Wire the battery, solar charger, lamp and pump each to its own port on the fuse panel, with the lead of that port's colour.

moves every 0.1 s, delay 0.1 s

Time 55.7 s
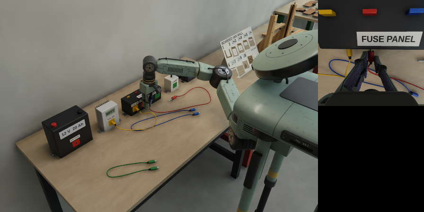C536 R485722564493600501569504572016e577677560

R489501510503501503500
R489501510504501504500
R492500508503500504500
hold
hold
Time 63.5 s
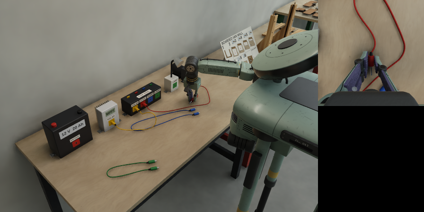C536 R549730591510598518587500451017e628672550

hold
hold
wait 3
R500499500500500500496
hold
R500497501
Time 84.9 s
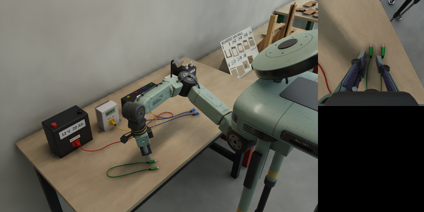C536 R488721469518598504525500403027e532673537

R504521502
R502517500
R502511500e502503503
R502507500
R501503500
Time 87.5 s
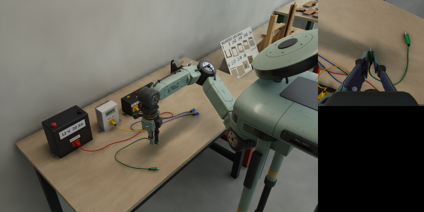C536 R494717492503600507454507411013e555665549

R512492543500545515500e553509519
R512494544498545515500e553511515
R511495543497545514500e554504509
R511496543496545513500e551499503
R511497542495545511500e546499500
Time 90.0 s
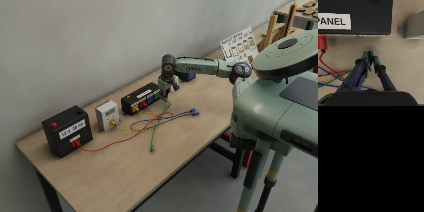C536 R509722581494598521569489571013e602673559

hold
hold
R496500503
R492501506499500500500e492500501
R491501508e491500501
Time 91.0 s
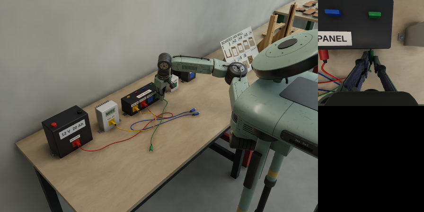C536 R504722585494598520569490572013e596673559

R491500508502500502500
R490500509503500503500
R492500508503500503500
hold
hold
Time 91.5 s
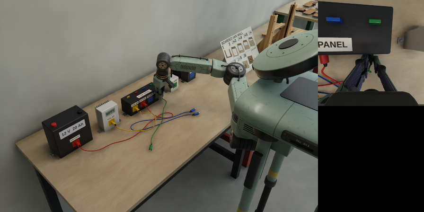C536 R502722587494598520569489572013e594673559

R497500503501500502500
R500499499500500501500
R501499499
R501499499500500500500
hold
hold
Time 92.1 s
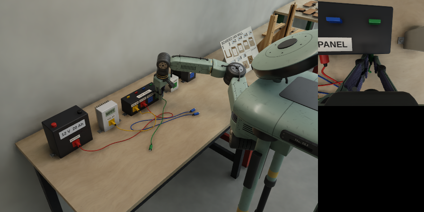C536 R502722587493598520569490572013e595673559

R501499499500500500514
hold
hold
hold
hold
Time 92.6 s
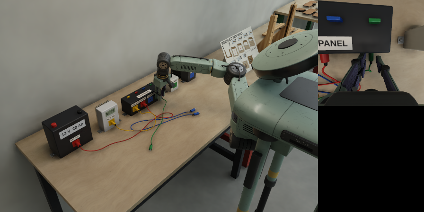C536 R502722587493598520569490572027e595673559

hold
R500498498
R502495496
R504490489
R504484480
R503482468499497499500e505486495
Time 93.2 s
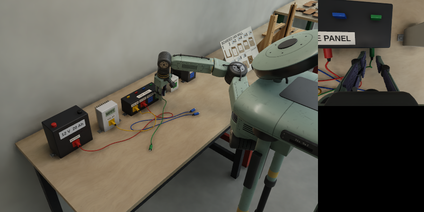C536 R504719583493598520569490572027e596672559

R502484458499491498500e504486495
R501486452499482498500e505490496
R499490450500472499500
R497494448503464501500
R496497448507459503500e510509502
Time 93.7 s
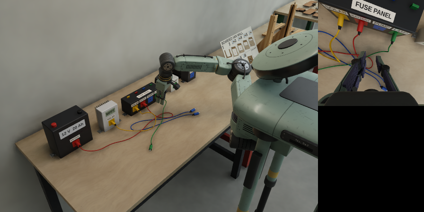C536 R504711560489598518542488590027e599667557

R495499448509456503500e507508502
R493500447509455501500e498508503
R491502448507455497500e485507504
R489503448503455491500e470504504
R488504449499454487500e458506504
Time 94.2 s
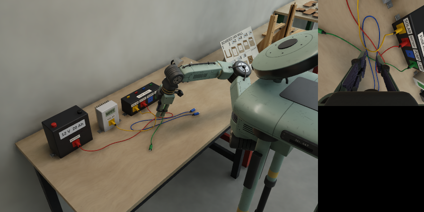C536 R501711532474595517465475590027e599670558

R487506451494454485500e451511503
R486508453490456486500e448517501
R486511453488457489500e451523500
R488513459489463494500e459524498
R491514466492472498500e471521498
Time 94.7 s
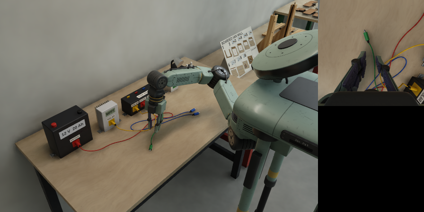C536 R494715506494599489407499537027e574677559

R493513476495482501500
R497510486498491501500
R499506494499497501500
hold
hold
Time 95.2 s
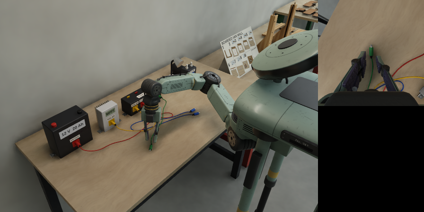C536 R491720497498598482401500514027e564684558

R500500501500500500500
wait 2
R499509499
R499518497
R499521496
R499517497
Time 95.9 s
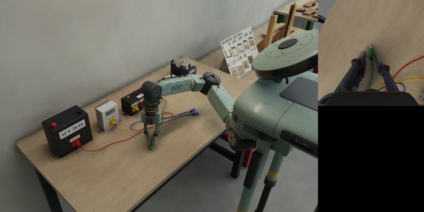C536 R491724497498598482401500514027e564687559

R500512498
R500507499
Re501498500
R500501499
hold
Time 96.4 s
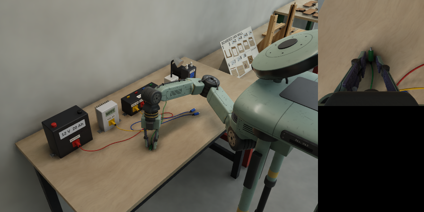C536 R491730496498598482401500514027e564689559

hold
R500500500500499500473
hold
hold
hold
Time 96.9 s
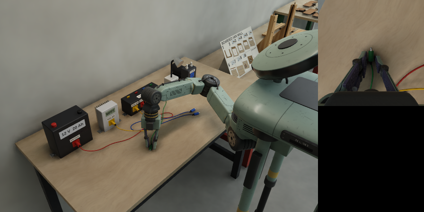C536 R491730496498598482401500513020e564689559

hold
hold
hold
hold
R500498501
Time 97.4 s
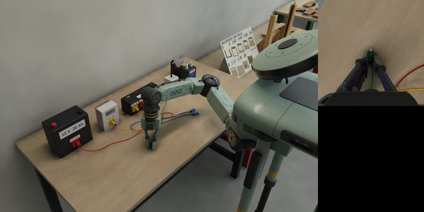C536 R491730496498598482401500513013e564689559

R501493502
R504487508501502500500
R507480517502505499500
R513477529504511498500e522481503
R519478540508517497500e530476503
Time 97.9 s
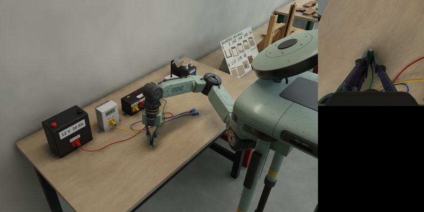C536 R493725500497599483401500516013e566687559

R524480549511524498500e539474502
R526485552514530502500e547474500
R527489554514534507500e555481499
R527491555512535511500e561489497
R528494558509535514500e564498494
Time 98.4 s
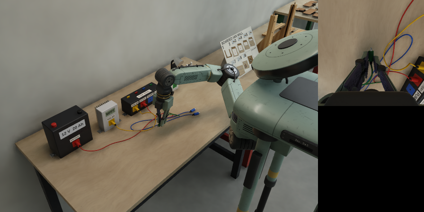C536 R505715524492600505419491558013e589675560

R527496557505534514500e560506492
R526498558503534512500e551509491
R525499558502534509500e538505490
R524500559503535504500e521497492
R522501558505535497500e504485495
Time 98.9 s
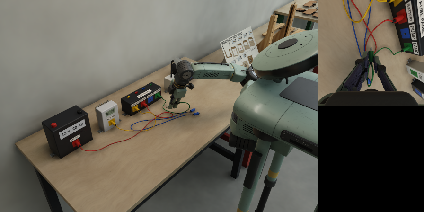C536 R519713556479595524475471592013e618677556

R519503557508536493500e488476497
R517505556511537490500e475475500
R516507555515535491500e471479501
R514509554518532494500
R512512549518526498500
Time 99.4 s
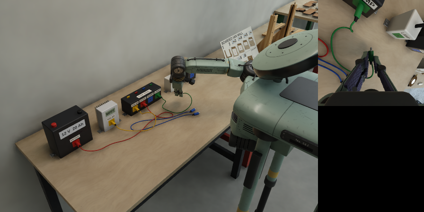C536 R530715586512590543533456583013e612667555

R508514542515518501500
R504513530510511502500
R501510519506505501500
R499507509
R499503503501500500500
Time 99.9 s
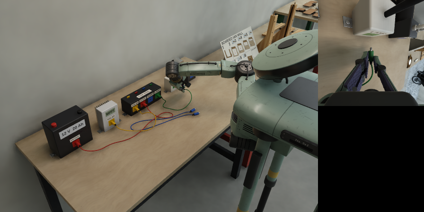C536 R534722607528578556555439557013e606670557

R499501500
hold
hold
hold
R495500503e495498500
R491501507499499500500e490498501
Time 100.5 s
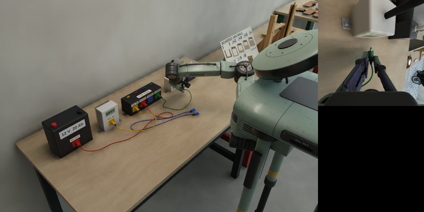C536 R534722607528578556555439557013e606670557

R490500509
R491500509
R492500508
R494500507
R494500506
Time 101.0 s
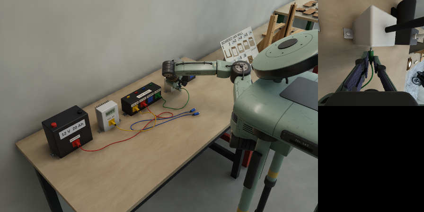C536 R529723612527579555555440558013e600670558

R493500507
R491501508502498502500
R490501509503497503500
hold
R493501507
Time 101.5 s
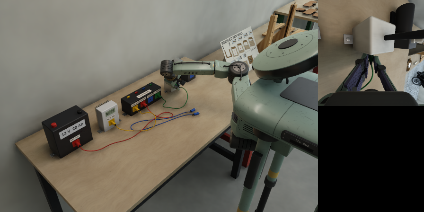C536 R527722613527578556555440558013e598671558

R493501507
hold
R493501506
R497500503501499501500
R500500499500501500500
R501500498
hold
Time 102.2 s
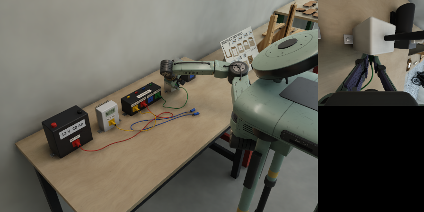C536 R527722613528578556555440558013e598671559

hold
R500500499500500500514
hold
hold
hold
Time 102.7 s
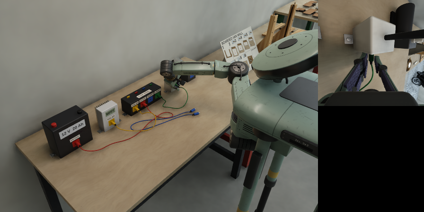C536 R527722613527578556555440558022e598671559

hold
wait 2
R500498498
R501495495
R502491489e503491497
R503489484500501501500
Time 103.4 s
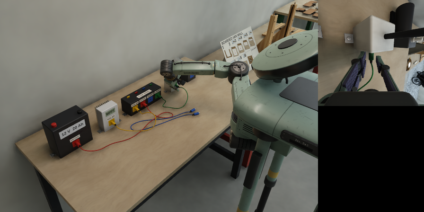C536 R527722612527578556555440558027e599671558

R504487478499504503500
R505487475498507507500
R506488473497512515500
R508491473495517522500e530506496
R510493473493520530500e541515495
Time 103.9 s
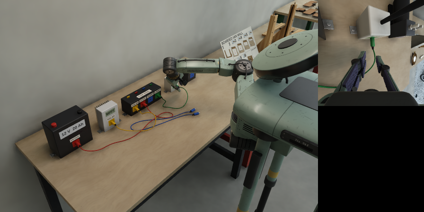C536 R530715599521584550571451551027e608669556

R511494473491522535500e550525493
R511496473491523535500e549530491
R510497473492525531500e544529489
R510499472493527524500e531521490
R509500472493528516500e518510493
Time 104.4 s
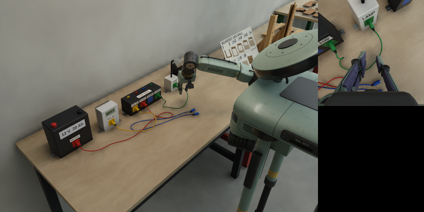C536 R535712586489592538598503521027e628680552

R507501474492529507500e502492497
R507503475490531499500e491469497
R507505476489531494500e482462498
R507506477489532492500e477471502
R507508479490530493500e481485504
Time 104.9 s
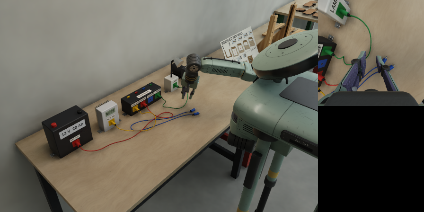C536 R539713572498596529593512465027e629672550

R507510482492527496500e488492502
R507512487494522499500e497498500
R505513492496516501500
R503511496498510501500
R502507499
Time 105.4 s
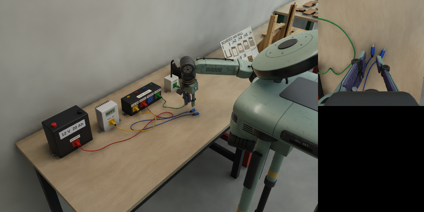C536 R543719563514598513569500427027e624668551

R501503500500501500500
R500501500
hold
hold
R501509501500500500493
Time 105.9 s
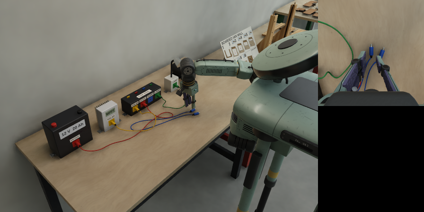C536 R543721563514598512566500425027e625669551

R502518503
R503521503
R502516502
R502511501
R501507501
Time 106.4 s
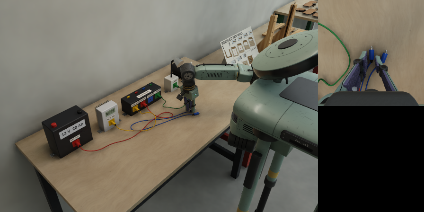C536 R544729564514598512566500425020e626673552

R501504501
hold
hold
R500500500500500500480
hold
hold
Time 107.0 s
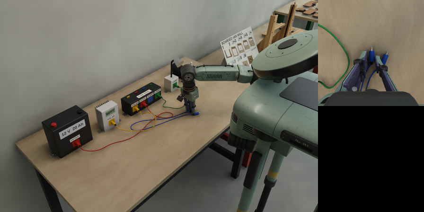C536 R545730564514598512566500425020e626674552

hold
hold
hold
hold
R499496500
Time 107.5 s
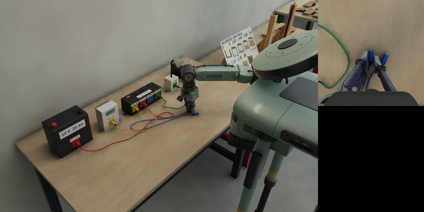C536 R545730564514598512566500425013e626674552

R498491500500499500500
R495483499500496500500
R490477499500491501500e494488499
R482474499500483503500
R474475499502474506500
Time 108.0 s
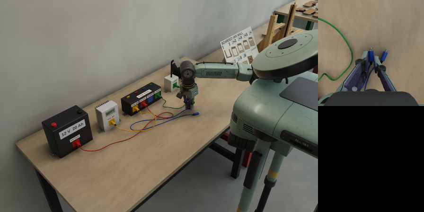C536 R542724564512598513570500429013e625671552

R470481498506466509500
R467486499510461510500
R465491500511458507500e494513506
R463495501510458502500e486507507
R461499503506458494500e471503511
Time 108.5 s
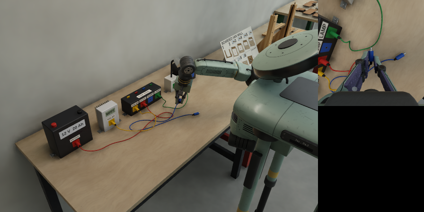C536 R526714564488596524597516485013e622675554

R461502505502459488500e456501513
R462506507499461486500e453500511
R465510509498464487500e455502508
R471513510499472492500
R478516510500479497500
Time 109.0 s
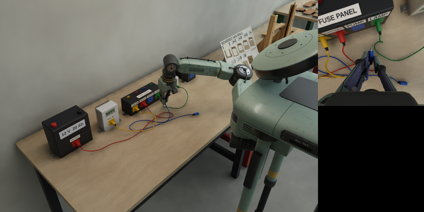C536 R506716567490598517583499556013e600676560

R486514508501487499500
R493509505501494500500
hold
R500501501
R500500500
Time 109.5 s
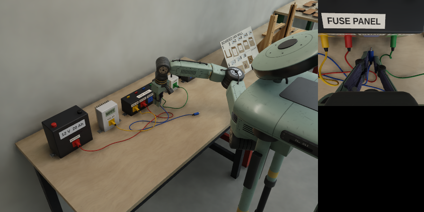C536 R499722570490598515569496572013e594680561

hold
R499500500
R496500504
R492501508
R490501509
R491500509
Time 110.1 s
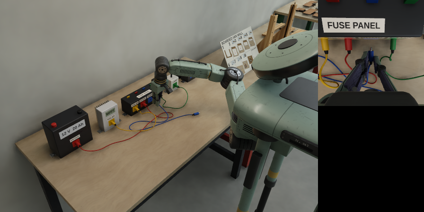C536 R497722572490598515569497572013e591681561

R492499508
R494500506e495495499
R494500506e496495499
R493500507501499501500e494500500
R491501509502499502500
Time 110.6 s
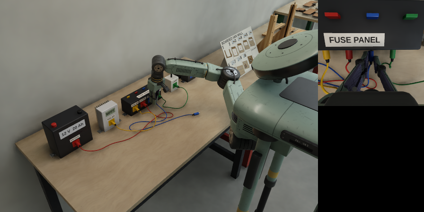C536 R493722576490598515569496572013e587680561

R490501509504500503500
R492501507503500503500
hold
hold
R497500503501501502500
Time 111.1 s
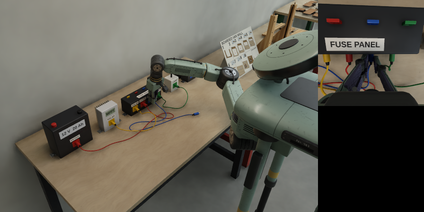C536 R492722577490598516569495573013e587680561

R501500499500501501500
R501499499499501500500
R501499499
hold
hold
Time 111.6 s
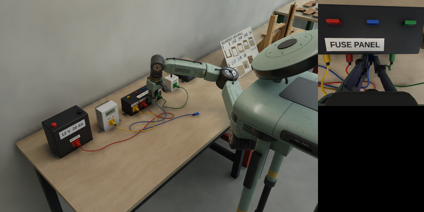C536 R492722577490598515569496572013e587680561

R501500499500500500514
hold
hold
hold
hold
